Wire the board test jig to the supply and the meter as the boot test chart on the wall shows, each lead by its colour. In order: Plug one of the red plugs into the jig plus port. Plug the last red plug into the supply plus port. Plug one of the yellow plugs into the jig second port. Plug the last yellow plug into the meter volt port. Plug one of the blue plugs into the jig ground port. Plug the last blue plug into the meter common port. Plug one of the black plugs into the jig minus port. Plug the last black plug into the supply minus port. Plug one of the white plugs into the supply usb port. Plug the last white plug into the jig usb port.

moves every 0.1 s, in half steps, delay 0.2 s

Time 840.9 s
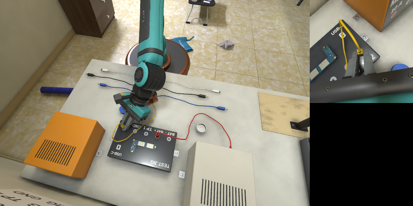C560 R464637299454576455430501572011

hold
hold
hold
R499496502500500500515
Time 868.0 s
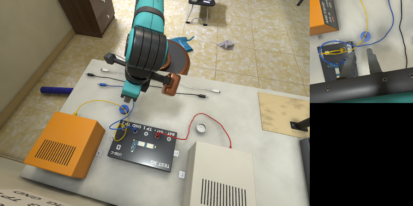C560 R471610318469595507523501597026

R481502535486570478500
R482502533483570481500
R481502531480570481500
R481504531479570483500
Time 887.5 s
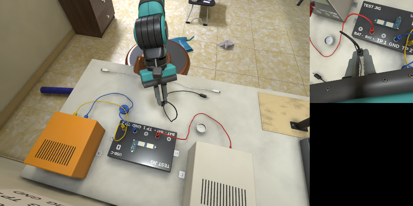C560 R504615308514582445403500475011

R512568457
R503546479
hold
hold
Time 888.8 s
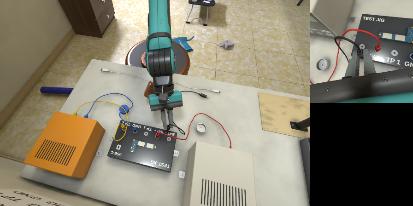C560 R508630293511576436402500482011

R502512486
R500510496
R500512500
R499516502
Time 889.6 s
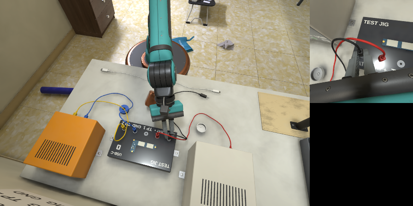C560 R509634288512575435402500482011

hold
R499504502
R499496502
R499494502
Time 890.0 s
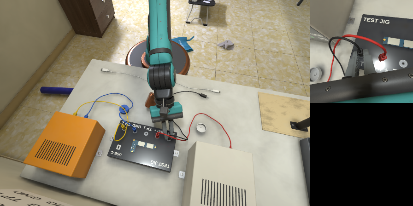C560 R509637288512574434402500482011

hold
hold
R501494503500500500515
hold
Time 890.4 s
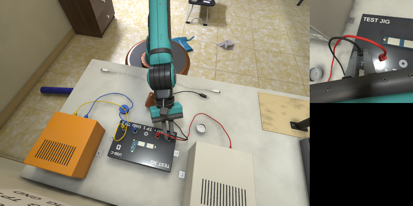C560 R509637288512575435402500482011

hold
hold
R498494504
R496474513
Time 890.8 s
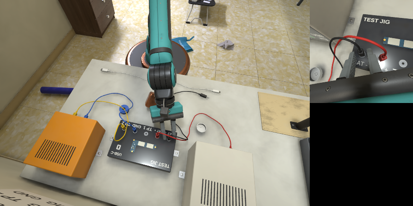C560 R509637288512575435402500482026

R495448529500498500500
R496408540503492499500
R502378547506482501500
R510366547513464504500
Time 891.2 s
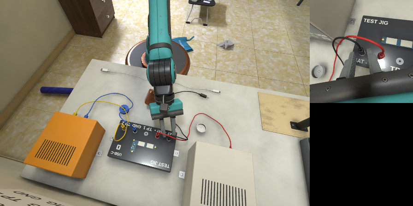C560 R508632290513575435402500481026

R519372543519448507500
R525398541522436509500
R526424537523430511500
R526448539523430513500
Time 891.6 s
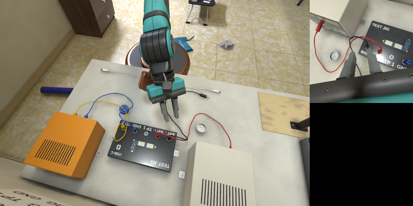C560 R511609299525582448410500457026

R526464539521430517500
R523476540520430519500
R520482541517430519500
R519490538516430521500
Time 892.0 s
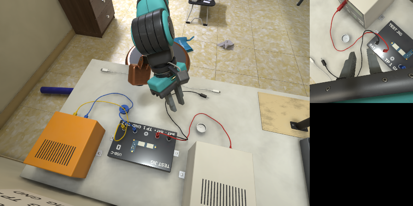C560 R514602304533589468430500428026

R519492538514432522500
R517496537510432525500
R516498536507432526500
R513498537505432527500
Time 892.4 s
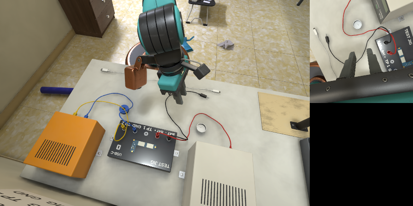C560 R518601311529595490469500405026

R514498536503432526500
R513498533500432527500
R514498531499432526500
R514498531494432526500
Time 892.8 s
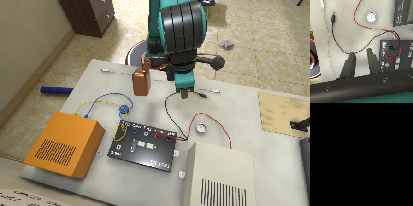C560 R521601317515599501508500400026

R514498531492432525500
R513496528489432523500
R514498527487432523500
R515498525483434521500
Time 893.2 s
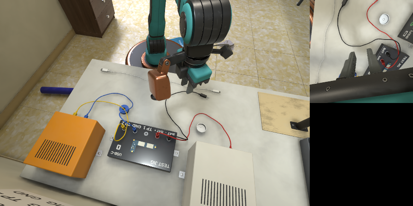C560 R523601321501600501542500409026

R515498525481434520500
R517502524481434517500
R517504524479432516500
R520506523476432513500
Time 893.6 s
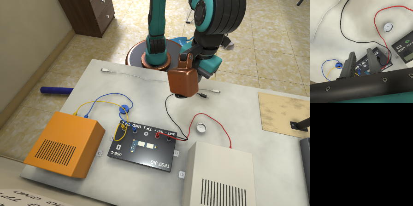C560 R526601325489599488577500437026

R520508523475432510500
R522512524474432507500
R524516523473432505500
R524518523472434502500
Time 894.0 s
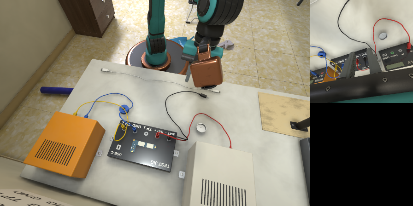C560 R529603328490596473594500467026

R526520524473434500500
R528524525472434498500
R527528526473432496500
R529534527473432491500
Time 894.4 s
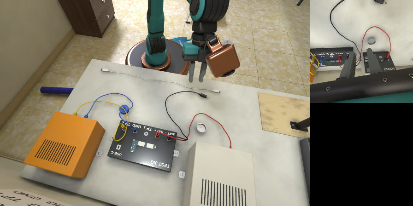C560 R534607332504589455599501511026

R529538527475432488500
R531542528476434486500
R530542530477436484500
R531544533480436481500
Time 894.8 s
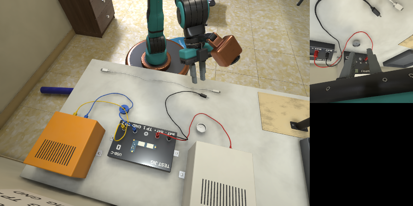C560 R539613336525582449589501545026

R531546533481434480500
R534558530484436479500
R540572524485440480500
R539580512490458484500
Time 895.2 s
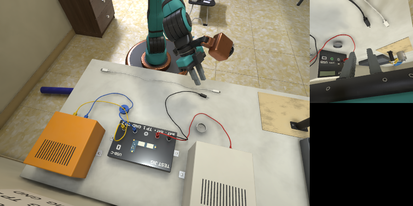C560 R544621342551573454566501575026

R535580501496474489500
R521556497
hold
hold
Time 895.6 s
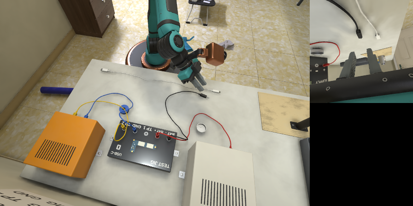C560 R550634343566566464547501588026

hold
hold
R508514497
R514530494
R517542493500502500500
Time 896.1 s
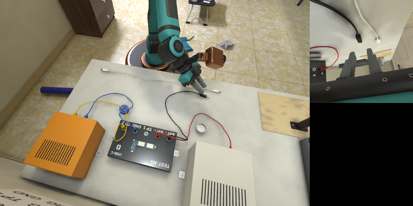C560 R551637343567566465546500589026

R514542494
R510536498
R504528500
R502516501
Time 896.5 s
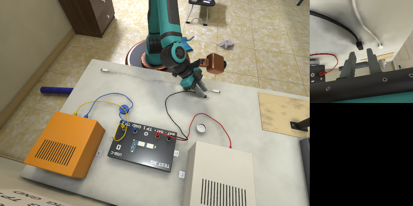C560 R553643342567566465547500588026

hold
hold
R499498502
hold
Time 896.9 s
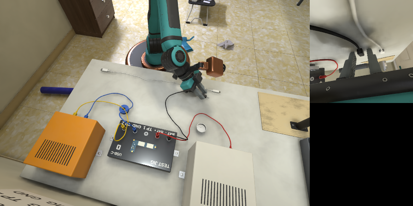C560 R554646341566566464547500588026

hold
R499498502500500500474
hold
hold
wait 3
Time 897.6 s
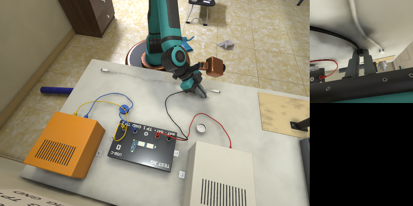C560 R554647341567566465547500588011

R499484502
R499462502
R501438494499506502500
R501424480502516505500
R502432463506528510500
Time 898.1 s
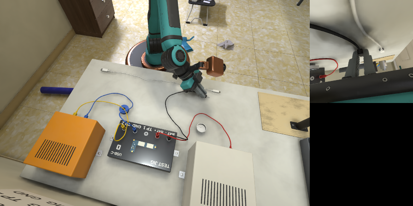C560 R554645341566566465547500588011

R504452451507536512500
R505474444509542513500
R503484444509544513500
R504488442512546512500
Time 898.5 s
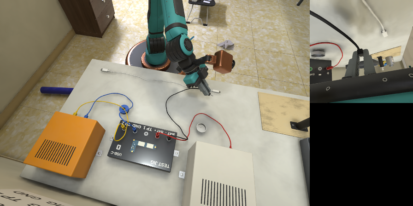C560 R554634336558570459558500582011

R504488442511546510500
R505488440509546509500
R505486440506548505500
R505488440505548504500
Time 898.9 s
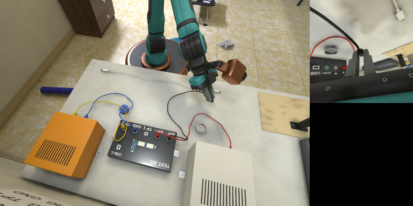C560 R555632325539577450579500561011

R505486440502550501500
R505484438496550500500
R505484440492550498500
R505484440487548498500
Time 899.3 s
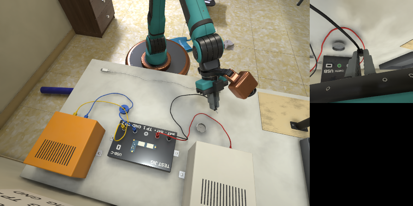C560 R556631314522580444593500537011

R503484439484546497500
R504482442481546498500
R502482441480546499500
R501484438479544501500
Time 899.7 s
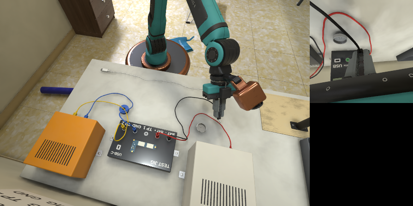C560 R557629305508577436599500513011

R497490432481544502500
R495496429483536503500
R491506431488526503500
R489510446
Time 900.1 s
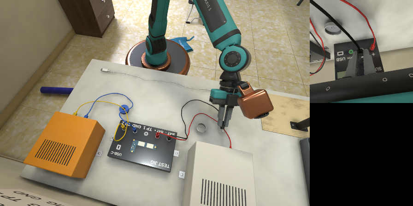C560 R557627295491569429599500488011

R490506466
hold
hold
hold
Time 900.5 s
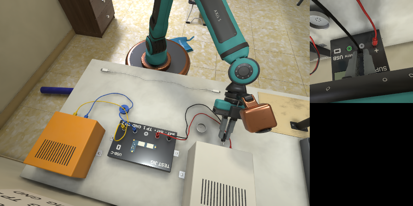C560 R556629284482565427597500476011

hold
R499514497
R497532492
R494544488500502500500
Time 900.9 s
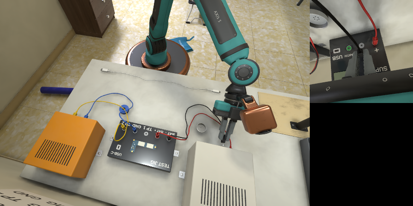C560 R556629284482565426597500476011

R495542487
R494526488
R494512488
R494502488
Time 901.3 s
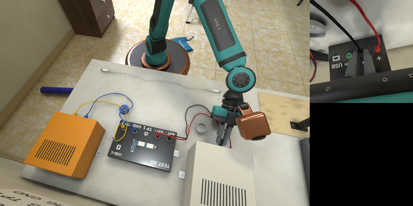C560 R556636281481565427597500476011

R495500487
R495498482
R493496479
R492496476
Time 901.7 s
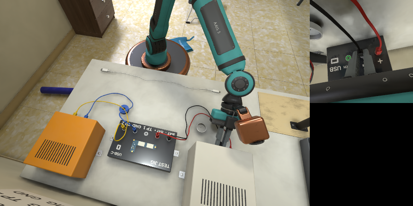C560 R555637279481565427597500476011

R493496474
R493496481
hold
R498496499
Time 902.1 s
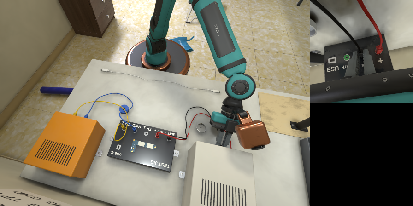C560 R554637276481566427597501475011

R500496504
R501496507
hold
hold
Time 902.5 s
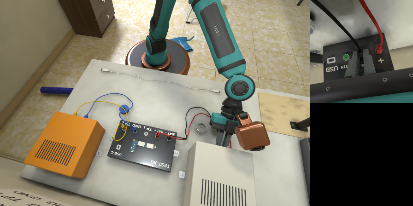C560 R554637276481566427597500476011

R499496506500500500515
hold
hold
hold
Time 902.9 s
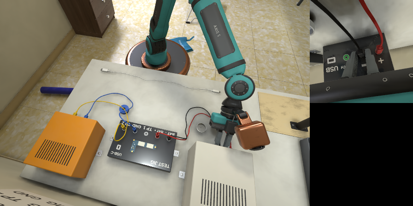C560 R554637276481565426597500476026

R498494504
R503480512
R503458526500502500505
R500432542500504500500
R486414557500508500500
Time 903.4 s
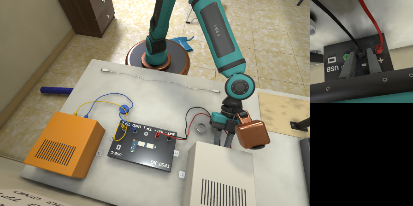C560 R555635277481565427597500476026

R454424571501518498500
R422442582501530498500
R397466588500538500500
R388476590500542500500
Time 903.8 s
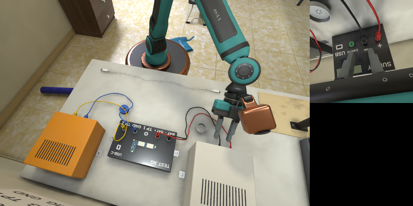C560 R551623286477565428595500470031

R384480593502542501500
R383480595502544501500
R383482595502544501500
R383484595502544501500
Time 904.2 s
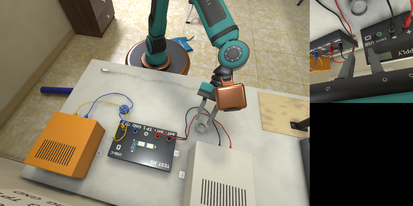C560 R535620299463566434587500451031

R383486595502544501500
R383488595502544501500
R385492595501544503500
R384494597499544502500
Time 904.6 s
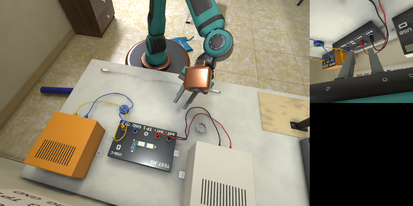C560 R513617317447566447570500429031

R384498597499544502500
R384500597500544500500
R387502596502544501500
R387506596502544501500
